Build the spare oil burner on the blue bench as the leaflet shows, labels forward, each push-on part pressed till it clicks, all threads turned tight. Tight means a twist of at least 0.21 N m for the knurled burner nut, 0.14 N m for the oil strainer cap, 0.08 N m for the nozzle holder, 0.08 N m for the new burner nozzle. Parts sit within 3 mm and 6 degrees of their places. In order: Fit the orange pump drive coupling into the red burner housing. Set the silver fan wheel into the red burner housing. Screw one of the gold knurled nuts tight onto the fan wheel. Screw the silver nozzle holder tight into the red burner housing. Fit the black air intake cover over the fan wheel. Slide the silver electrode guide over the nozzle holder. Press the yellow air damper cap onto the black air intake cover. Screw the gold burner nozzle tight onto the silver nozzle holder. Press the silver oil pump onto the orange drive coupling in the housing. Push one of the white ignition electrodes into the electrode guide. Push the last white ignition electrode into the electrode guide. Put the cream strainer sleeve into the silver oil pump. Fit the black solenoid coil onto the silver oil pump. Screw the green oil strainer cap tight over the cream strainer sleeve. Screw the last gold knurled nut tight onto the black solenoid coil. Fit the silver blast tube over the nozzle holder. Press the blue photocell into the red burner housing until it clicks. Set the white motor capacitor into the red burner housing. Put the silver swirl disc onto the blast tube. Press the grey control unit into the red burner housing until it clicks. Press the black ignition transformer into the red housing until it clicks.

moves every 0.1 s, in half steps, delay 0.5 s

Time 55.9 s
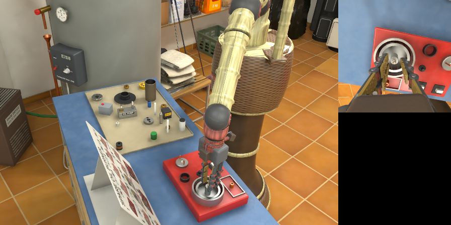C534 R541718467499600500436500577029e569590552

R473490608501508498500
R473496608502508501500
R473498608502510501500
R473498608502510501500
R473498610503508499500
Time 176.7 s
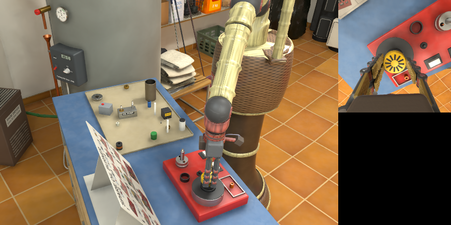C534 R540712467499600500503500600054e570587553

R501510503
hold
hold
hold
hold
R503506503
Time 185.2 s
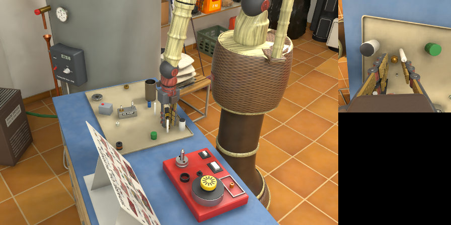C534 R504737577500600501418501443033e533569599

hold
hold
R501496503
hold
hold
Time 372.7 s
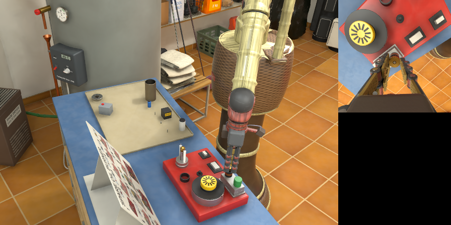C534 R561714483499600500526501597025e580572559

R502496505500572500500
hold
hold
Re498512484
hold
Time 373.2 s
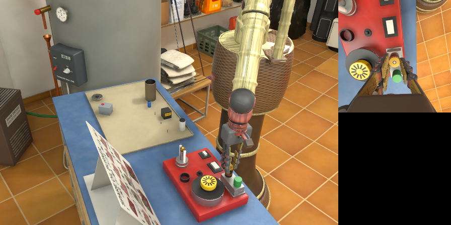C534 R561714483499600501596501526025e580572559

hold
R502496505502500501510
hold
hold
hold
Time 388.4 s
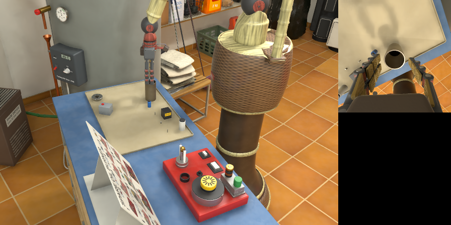C534 R480714641501600500505500600070e526550646

hold
R502496501500500500476
hold
hold
hold
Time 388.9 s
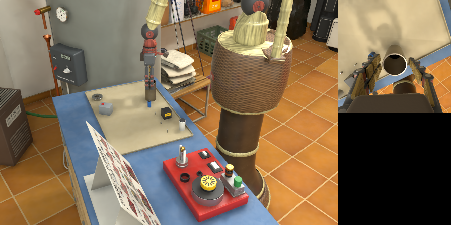C534 R480721641501600500505500600070e523556645

hold
hold
hold
hold
hold
hold
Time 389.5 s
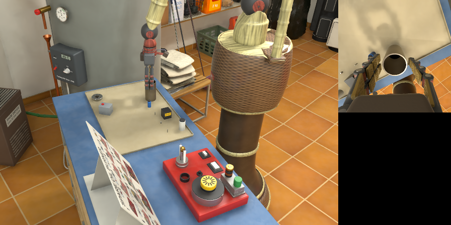C534 R480721641501600500505500600068e523556645

hold
hold
hold
hold
R503476503
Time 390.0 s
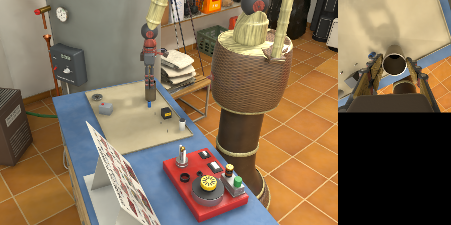C534 R480721641501600500505500600056e523556645

R502452501
R503426493
R509420478
R518424449
R523434421500500500500
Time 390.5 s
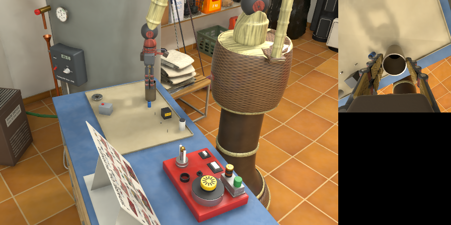C534 R480721641501600500505500600056e523556645

R526446403
R529454397
R530462395
R530466393
R530468393
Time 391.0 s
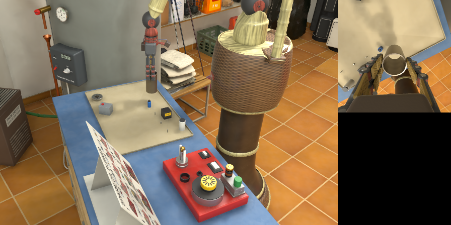C534 R482704634500600500505500600056e532544643

R532470394
R532472394
R530474393
R529476391
R531478392
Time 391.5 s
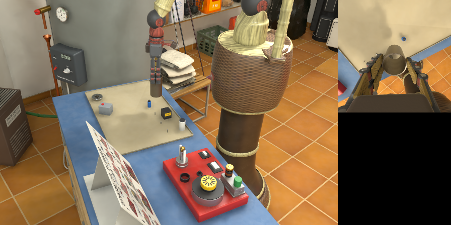C534 R489694608500600501505499600056e542537630

R531478392
R531478392
R531478392
R533480392
R531482392
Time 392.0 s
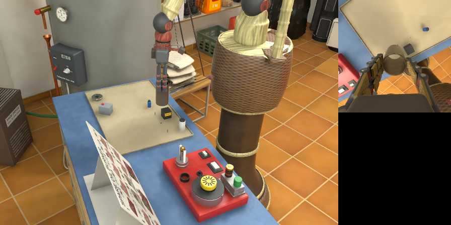C534 R497688580500600501505499600056e550535618

R531484392
R531486392
R531486392
R533490392
R533490392
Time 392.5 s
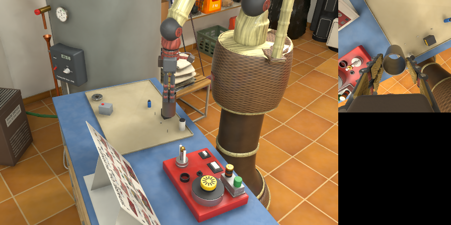C534 R505683552500600501505499600056e555537605

R530496400
R528504410
R520516437
R512526462
R505532487
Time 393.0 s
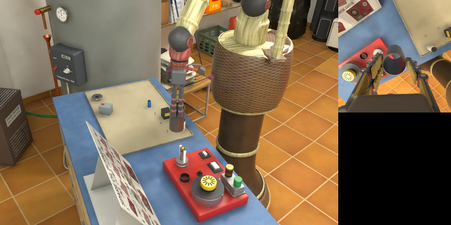C534 R513681524500600501505499600056e559543591

R503536499
R502538505
R502538505
R501538503
R502538501
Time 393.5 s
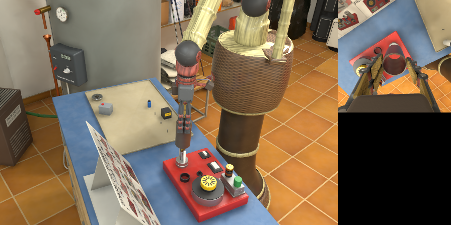C534 R518686505500600501505499600056e560551580

R503536503
R503530503
R502514505
hold
hold
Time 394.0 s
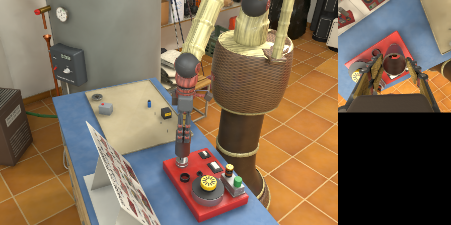C534 R518697506500600500505500600056e559558576

hold
hold
R502496501
R502498501
R502504501
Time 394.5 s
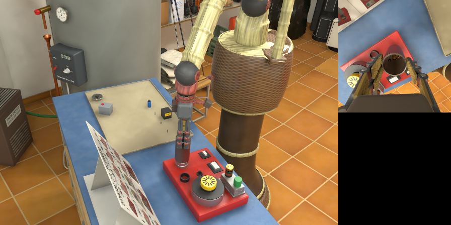C534 R518703506500600500505500600056e557562574

R502508501
R503510503
R503510503
R503510503
R501506503
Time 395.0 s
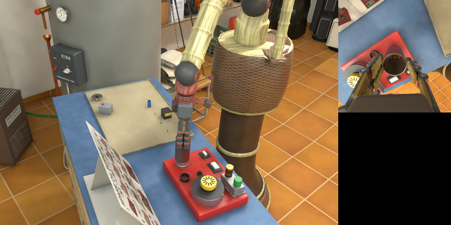C534 R518703506500600500505500600056e557562574

R501500503
hold
hold
hold
hold
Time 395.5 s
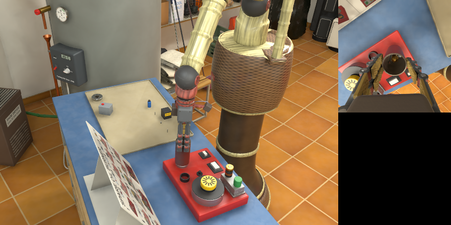C534 R518707506500600500505500600056e557564573

R503494503
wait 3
R503502503
R503510503
R503516503
R502514501
hold
hold
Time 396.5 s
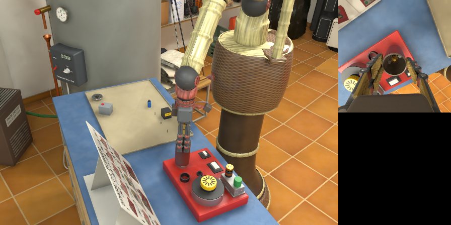C534 R519707506500600500505500600056e557565573

hold
R503500503500500500510
R503500503500500500509
hold
hold
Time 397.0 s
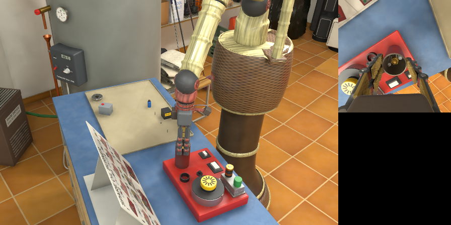C534 R518711506500600500505500600056e556567571

hold
hold
hold
hold
hold
hold
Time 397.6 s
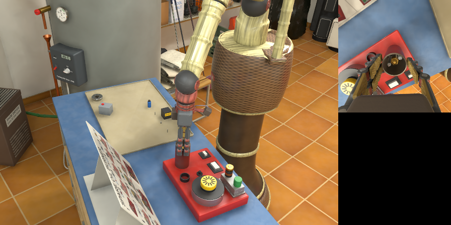C534 R519711506500600501505499600064e556567571

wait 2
R501476503
R500458504
R499442508
R497444523
R487452551500498500500
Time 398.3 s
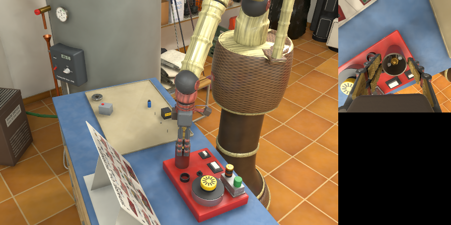C534 R519711506500600500505500600065e556567571

R477466579500494500465
R470482600500492500500
R467494608500492500500
R466502610500492500500
R466508610502492501500
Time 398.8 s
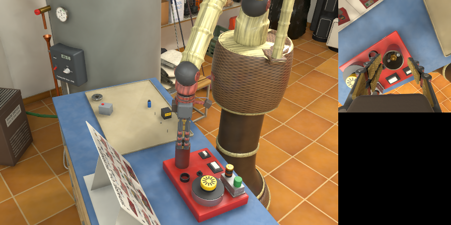C534 R518702507500600500505500600065e557561575

R467510608502492501500
R469514608502492501500
R467516608502492501500
R469518608502490501500
R468518606502490501500
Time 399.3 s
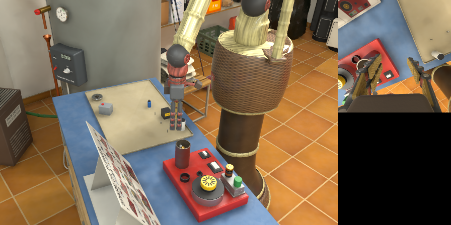C534 R510698531500600499498501600062e553551588

R470520607502492501500
R468522606502492501500
R468522606502492501500
R467524608502492501500
R468524606502492501500
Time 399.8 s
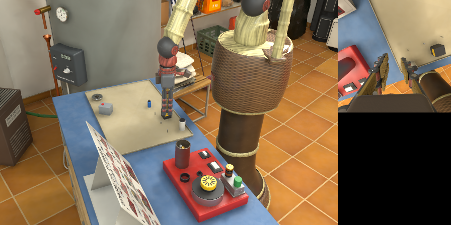C534 R501703558500600499491501600030e546548601

R468528606502492501500
R470530605502492501500
R469530604501492503500
R468530601501492503500
R471534592502492501500
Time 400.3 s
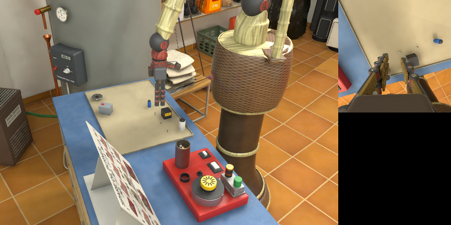C534 R492709584501600500483501599030e538549613

R477536579
R485534550
R493530525
R497516507501498503500
hold
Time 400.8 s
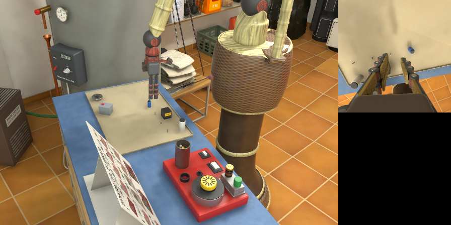C534 R484717611500600499476501597030e528554627

R502496501
hold
R503500503
R501514503
R501528503
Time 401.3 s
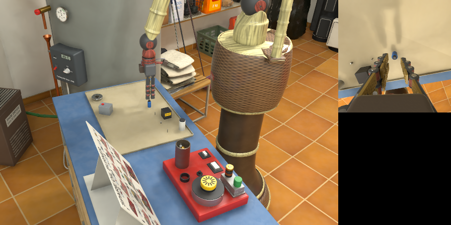C534 R480726622501600500474500597030e521561633

R502540501
R502540501
R504534502
R503524503
R501510503
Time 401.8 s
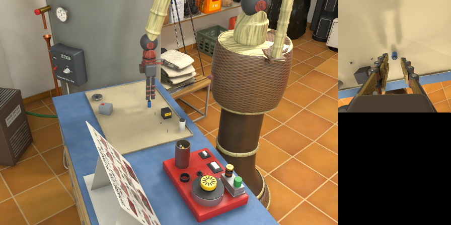C534 R480727622500600500473500596030e521561632

hold
hold
R501496503500500500478
R501498503
hold
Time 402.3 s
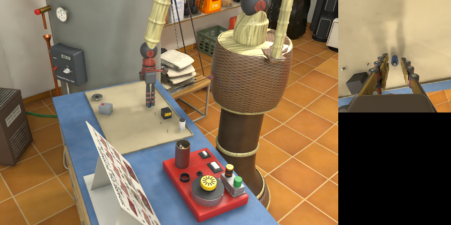C534 R480737622500600500473500596030e517569631

hold
hold
hold
hold
hold
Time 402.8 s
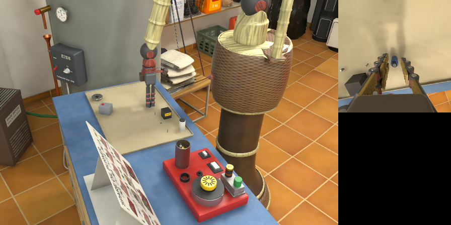C534 R480737622500600500473500596030e517570631

hold
hold
hold
hold
R504478502
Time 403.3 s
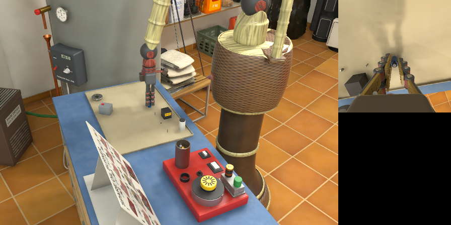C534 R480737622500600500473500596016e517570631

R504458500
R507446488
R514448473500496500500
R525448447500490500500
R531446426500484500500
R540446413501480498500
